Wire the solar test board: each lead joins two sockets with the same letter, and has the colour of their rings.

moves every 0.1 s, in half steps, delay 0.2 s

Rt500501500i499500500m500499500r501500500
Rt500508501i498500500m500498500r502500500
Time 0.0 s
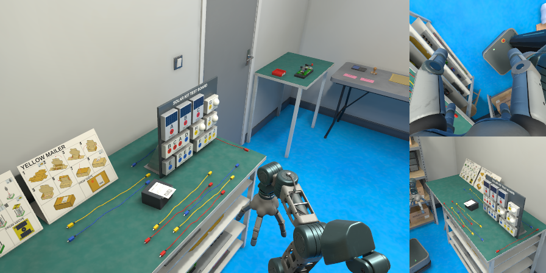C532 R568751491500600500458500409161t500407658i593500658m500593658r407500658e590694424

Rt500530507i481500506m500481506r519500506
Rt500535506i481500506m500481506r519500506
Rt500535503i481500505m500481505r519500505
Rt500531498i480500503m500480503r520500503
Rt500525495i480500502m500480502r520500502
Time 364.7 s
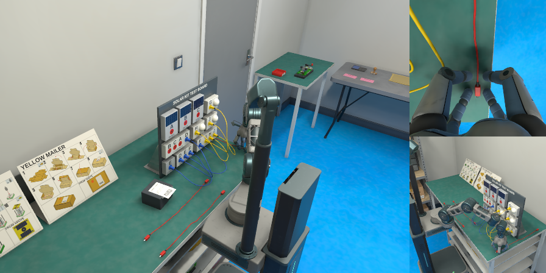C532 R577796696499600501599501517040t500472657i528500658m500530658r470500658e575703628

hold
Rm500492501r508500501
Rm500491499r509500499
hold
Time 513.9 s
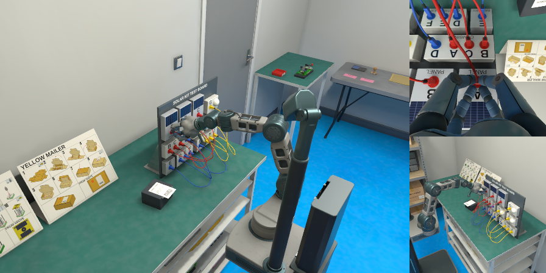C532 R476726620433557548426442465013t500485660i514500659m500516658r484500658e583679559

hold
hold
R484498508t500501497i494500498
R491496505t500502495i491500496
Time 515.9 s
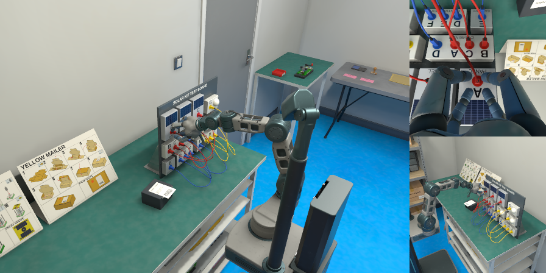C532 R478725619432556548427441465040t500469656i525500659m500529657r471500657e586678557

Rt500501500
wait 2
R512482492
R527464481498500499500
R545460469493500491500
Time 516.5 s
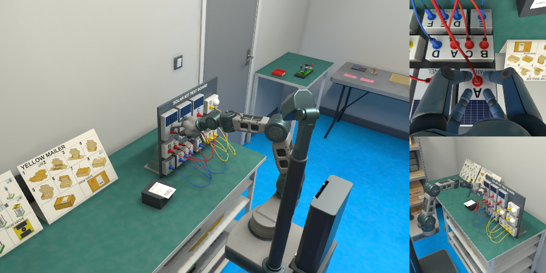C532 R478725619432556548427442465040t500471657i528500658m500530658r470500658e586678557

R555468462487500484500
R556474459487500479500
R559474457485500479500
R559472457485500479500
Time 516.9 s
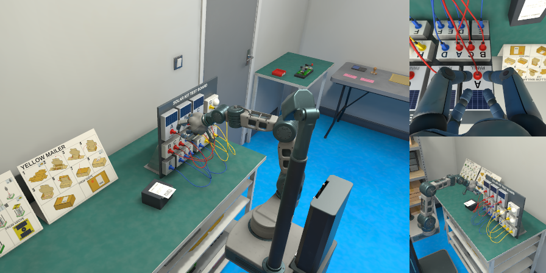C532 R488718612437563545423445468040t500471657i528500658m500530658r470500658e593675554

R555476462485500479500
R534486475
R513494490496500494500
hold
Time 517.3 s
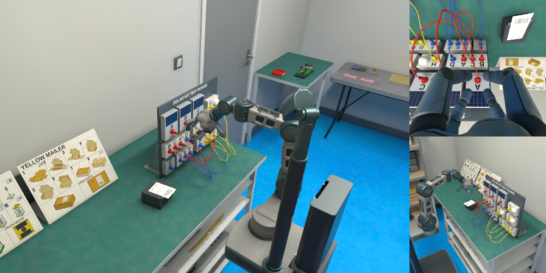C532 R500713604446575538416453473040t500471657i528500658m500530658r470500658e599674551

hold
hold
hold
hold
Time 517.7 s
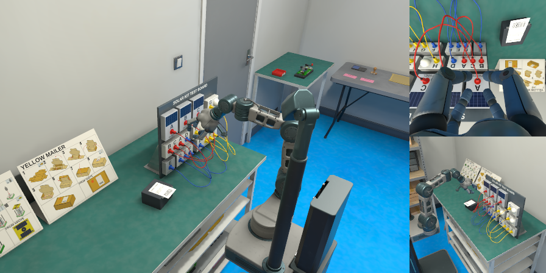C532 R500713603447576537415454473040t500471657i528500658m500530658r470500658e600674551

hold
hold
hold
hold
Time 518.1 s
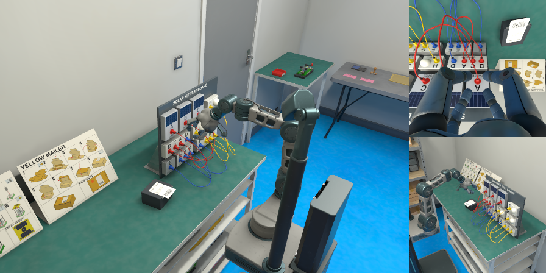C532 R500713603447576537415454473040t500471657i528500658m500530658r470500658e600674551

hold
hold
hold
hold
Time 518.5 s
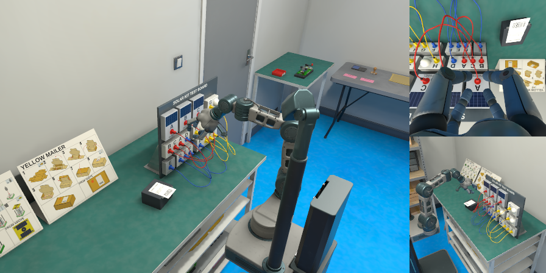C532 R500713603447576537415454473040t500471657i528500658m500530658r470500658e600674551

done
